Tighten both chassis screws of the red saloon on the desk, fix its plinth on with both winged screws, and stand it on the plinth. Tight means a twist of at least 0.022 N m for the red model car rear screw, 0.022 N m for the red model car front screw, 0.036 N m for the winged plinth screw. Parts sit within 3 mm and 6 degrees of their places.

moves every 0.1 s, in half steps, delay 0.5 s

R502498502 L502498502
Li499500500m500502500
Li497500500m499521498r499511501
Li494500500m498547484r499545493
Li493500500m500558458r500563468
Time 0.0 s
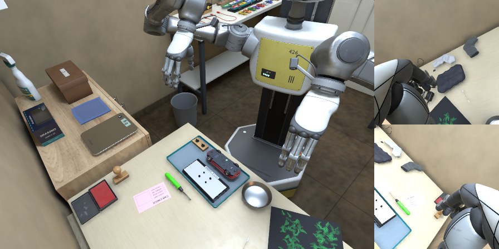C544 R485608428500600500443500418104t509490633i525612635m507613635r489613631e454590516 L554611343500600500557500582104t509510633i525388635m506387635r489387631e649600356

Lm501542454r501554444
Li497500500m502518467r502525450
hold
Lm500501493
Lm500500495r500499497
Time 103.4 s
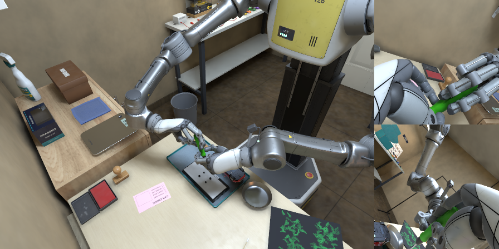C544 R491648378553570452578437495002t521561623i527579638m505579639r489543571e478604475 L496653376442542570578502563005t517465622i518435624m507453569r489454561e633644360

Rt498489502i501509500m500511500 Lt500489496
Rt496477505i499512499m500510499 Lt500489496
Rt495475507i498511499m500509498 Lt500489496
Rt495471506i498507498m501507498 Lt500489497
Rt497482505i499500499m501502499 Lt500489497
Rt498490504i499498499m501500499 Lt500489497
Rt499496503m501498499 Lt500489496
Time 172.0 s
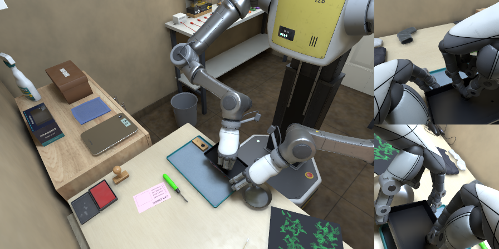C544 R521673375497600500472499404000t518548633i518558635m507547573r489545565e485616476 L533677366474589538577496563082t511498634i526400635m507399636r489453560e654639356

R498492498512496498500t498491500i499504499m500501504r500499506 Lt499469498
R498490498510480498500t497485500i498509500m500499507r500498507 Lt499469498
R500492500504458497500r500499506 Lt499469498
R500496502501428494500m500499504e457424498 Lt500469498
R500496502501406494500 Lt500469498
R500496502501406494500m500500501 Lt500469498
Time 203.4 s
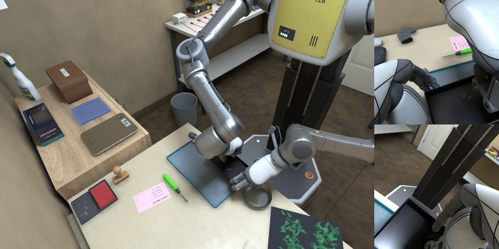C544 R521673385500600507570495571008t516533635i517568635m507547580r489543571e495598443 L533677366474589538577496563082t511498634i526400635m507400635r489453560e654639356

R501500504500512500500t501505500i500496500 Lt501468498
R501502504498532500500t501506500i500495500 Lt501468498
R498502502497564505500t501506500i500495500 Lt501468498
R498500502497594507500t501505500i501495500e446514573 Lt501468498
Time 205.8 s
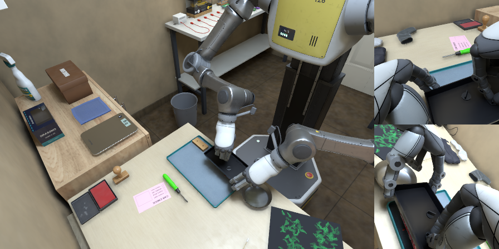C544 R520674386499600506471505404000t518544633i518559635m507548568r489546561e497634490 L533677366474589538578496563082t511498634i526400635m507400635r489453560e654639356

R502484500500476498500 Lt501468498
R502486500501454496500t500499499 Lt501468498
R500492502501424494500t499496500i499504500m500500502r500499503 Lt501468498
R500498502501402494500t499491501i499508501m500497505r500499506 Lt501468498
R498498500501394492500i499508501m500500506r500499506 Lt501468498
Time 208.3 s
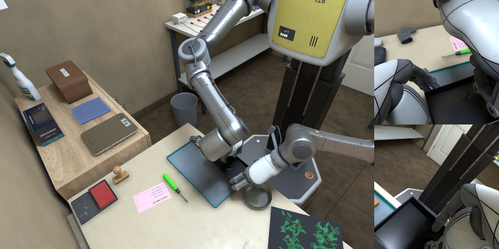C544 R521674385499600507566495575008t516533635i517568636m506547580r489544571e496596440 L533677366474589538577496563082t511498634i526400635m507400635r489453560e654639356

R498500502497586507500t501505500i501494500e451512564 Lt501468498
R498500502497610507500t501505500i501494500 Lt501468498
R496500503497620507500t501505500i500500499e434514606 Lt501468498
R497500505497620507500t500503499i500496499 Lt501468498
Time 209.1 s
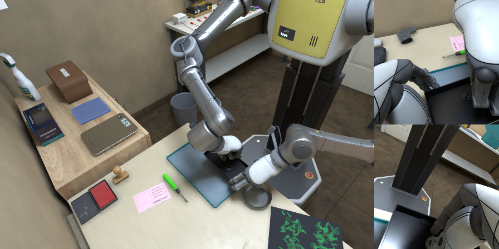C544 R520675385498600508598500518000t517540635i518561636m506547580r489544572e484599458 L533677366474589538577496563082t511498634i526400635m507400635r489453560e654639356

R505498505495614507500t500508497m501500497r500500497 Lt501468498
R503498504494618509500t500508498m500500497r500500497 Lt501468498
R502498502494614509500t500508497m500500497r500501497 Lt501468498
R502498502496600509500t500508497m500500497r500501497 Lt501468498
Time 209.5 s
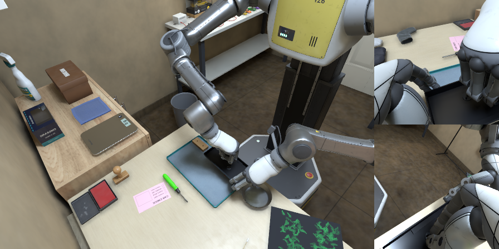C544 R520675385498600508578506438000t517543633i518559635m506547578r489544569e476602478 L533677366474589538577496563082t511498634i526400635m507400635r489453560e654639356

R502498502497562507500t500509497i502491497m500500497r500501497 Lt501468498
Rt500509497m500500497r500501497 Lt501468498
Rt500508497m500500497 Lt502468498
Rt500508497m500500497r500501498 Lt502468498
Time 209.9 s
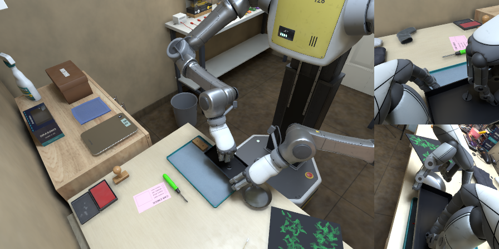C544 R520675386499600507509507401000t517543634i518558635m507548574r489544566e488625490 L533677366474589538578496563082t511498634i526400635m507400635r489453560e654639356

Rt500509497m500501498r500501499 Lt502468498
R502498502500500500500t500508497 Lt502468498
Rt500508497 Lt502468498
R502496502t500504499i500495498 Lt502468498
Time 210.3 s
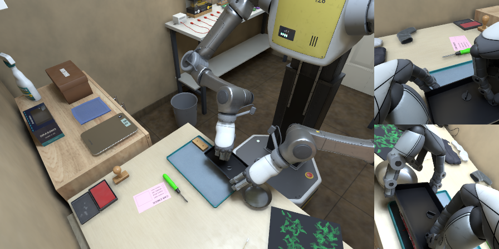C544 R520674386499600506472505404000t517543633i518558635m507548571r489545562e495632489 L533677366474589538578496563082t511498634i526400635m507400635r489453560e654639356

R500490502t500501500i500499500m500499500 Lt502468498
R500486502500490500500t500499500i500501500 Lt502468498
R500484500500474498500 Lt502468498
R500488500501448496500t500499500i500501500 Lt502468498
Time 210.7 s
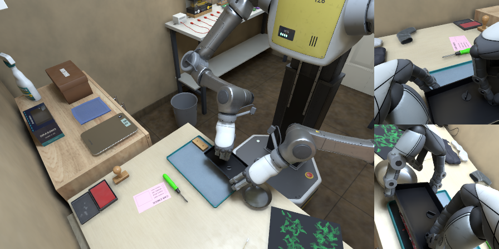C544 R520674386498600506472505404000t517543633i519558635m507549568r489546560e495632489 L533677366474589538578496563082t511498634i526400635m507400635r489453560e654639356

R500494500501418494500t499494500i499506500m500498503r500498504 Lt502468498
R500498502501400494500t498491500i498509500m500499508r500497507 Lt502468498
R500496500501394492500t499492501m500501506r500497507 Lt502468498
R500496500502392491500m500500504r500499506 Lt502468498
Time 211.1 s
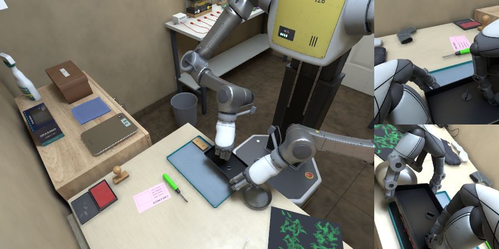C544 R520673386498600506477505403000t517543633i518558635m507548568r489546560e493630489 L533677366474589538578496563082t511498634i526400635m507400635r489453560e654639356

R498496498502392491500m500500502r500500504e473402420 Lt502468498
R500496498502392489500t500499500i500501500m500500502 Lt502468498
R504494499502392489500m500500502 Lt502468498
R504494501502392489500m499500502r500500501 Lt502468498
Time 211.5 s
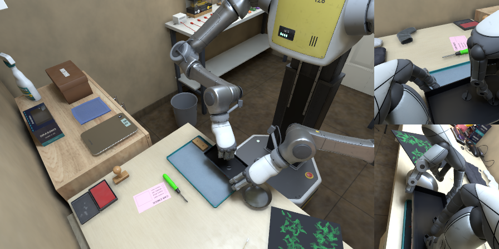C544 R520672386498600506535507407003t516536633i517565635m507546573r489544566e479611486 L533677366474589538577496563082t511498634i526400635m507400635r489453560e654639356

R504496501504392491500m499500502 Lt502468498
R504498501504392491500m500500502 Lt502468498
R505502503503392493500m500500502 Lt502468498
R505506503503400493500e568492408 Lt502468498
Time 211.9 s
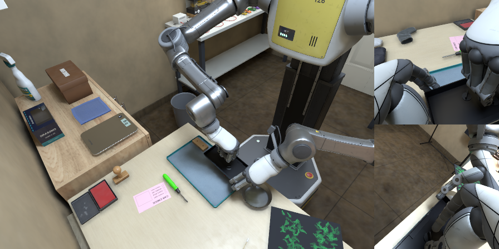C544 R520673385498600506590504457008t516533634i517568635m507547576r489543571e477597469 L533677366474589538577496563082t511498634i526400635m507400635r489453560e654639356

R503506504503416495500 Lt502468498
R501506504504442497500 Lt502468498
R501502504502472500500 Lt502468498
R501500504500492502500 Lt502468498
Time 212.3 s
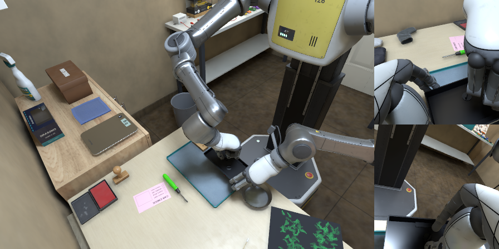C544 R520672385500600506595498532009t516533634i517569635m507547579r489543571e488596450 L533677366474589538577496563082t511498634i526400635m507400635r489453560e654639356

Lt502468498
Lt502468498
Lt502468498
R500498502500510502500t501503500i500498500 Lt502468498
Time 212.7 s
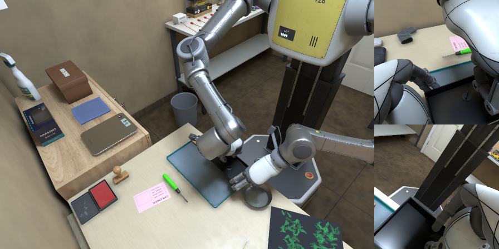C544 R521674385500600507567494574009t516533634i517569635m507547580r489543571e496596440 L533677366474589538577496563082t511498634i526400635m507400635r489453560e654639356

R498500502498528502500t501504500i500496500 Lt502468498
R498502502499558504500t501504500e469506540 Lt502468498
R499502504497592507500t500504500i500496500 Lt502468498
R498498502497614507500t500504500i500496500e434510594 Lt502469498
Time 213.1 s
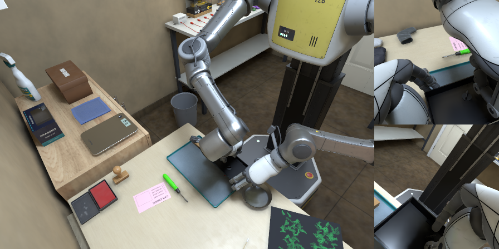C544 R521674386499600507566495575008t516533634i517568635m507547580r489543571e496595440 L533677366474589538577496563082t511498634i526400635m507400635r489453560e654639356

R496498503497622507500i500501500 Lt502469498
R498498502495622507500t499500500i499500500 Lt502468498
R499500504495620507500t500503499i501496499r500500499 Lt502468498
R499500504495614507500t500507497i501491497m500500497r500500497 Lt502468498
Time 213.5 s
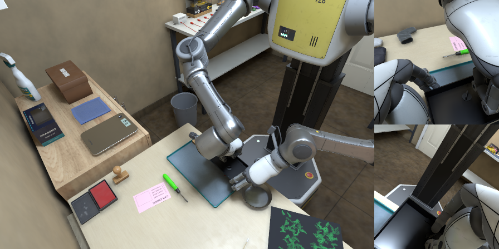C544 R520674385498600508585497553003t516537634i517565635m507547580r489543571e490597448 L533677366474589538577496563082t511498634i526400635m507400635r489453560e654639356

R501498504495610505500t501510496i502489496 Lt502469498
R505498503493608505500t500508497m500500496r500500497 Lt502469498
R505498503493612507500t500506498i501493498m500500497r500500497 Lt502468498
R505496503495616507500t500505499m500500497r500500497 Lt502468498
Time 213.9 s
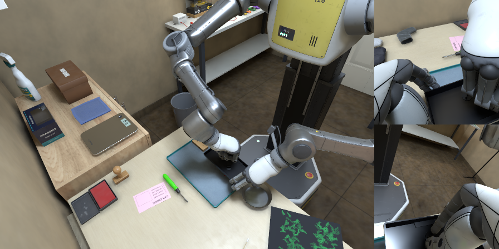C544 R520675385498600508598504481000t517539634i517564635m507547580r489543571e480598464 L533677366474589538577496563082t511498634i526400635m507400635r489453560e654639356

R502496502495612507500t500506498m500500497r500501497 Lt502468498
R502496502496596509500t500506498m500500497r500501497 Lt502468498
R502498502497558507500t500507498i501493498m500500497r500501497 Lt502469498
R502498502499522504500t500507498m500500497r500501497 Lt502469498
